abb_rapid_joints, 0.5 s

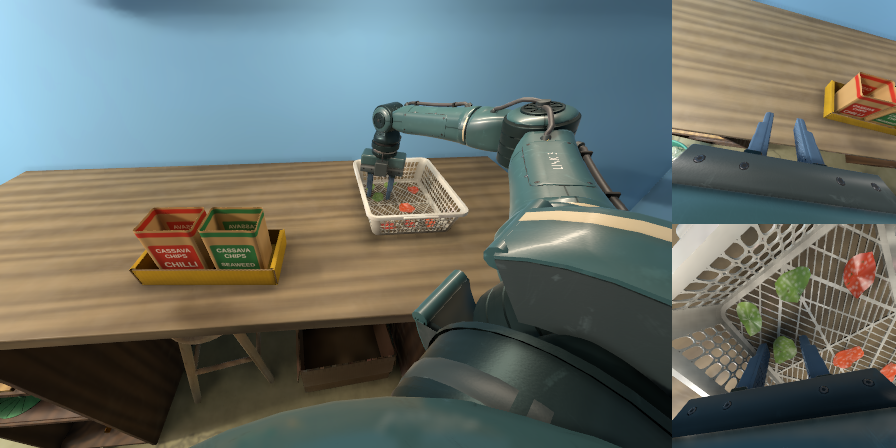R joints 105 70 -116 68 100 -81 54, 466 -550 17, 0 1 -100, -84 -54 0, 42. L joints 112 57 -106 98 -78 44 0, 582 208 177, 56 -46 -69, -63 -77 0, 30. Torso joints 313. Base. Head -41 40. Camera 93 -56 411, 57 -51 -64, -66 -75 0
T_ROB_R: MoveAbsJ [104.7,70.0,-116.0,68.5,99.6,-80.6,53.8], vmax, fine, tool0;
T_ROB_R: g_MoveTo 42.3;
T_ROB_L: MoveAbsJ [112.0,57.3,-106.2,98.4,-78.0,44.4,0.2], vmax, fine, tool0;
T_ROB_L: g_MoveTo 29.7;
Set_torso [313.0];
Set_base [0.0,0.0,0.0];
Set_head [-41.5,40.1];

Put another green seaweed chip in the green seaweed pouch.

T_ROB_R: MoveAbsJ [104.2,70.0,-116.0,68.5,99.6,-80.2,53.8], vmax, fine, tool0;
T_ROB_R: g_MoveTo 39.2;
Set_base [-0.1,0.0,0.0];
Set_head [-41.4,40.1];
